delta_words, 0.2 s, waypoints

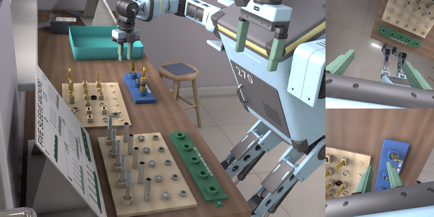R -110 566 1499, 0 100 0, 77 0 64, 32. L 235 270 795, 0 100 0, -41 0 91, 110. Base. Camera 689, 4 47 88, 100 -9 0

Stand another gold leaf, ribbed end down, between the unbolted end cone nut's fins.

R left 38 down 1 near 29 ccw 24 L right 0 B500500500
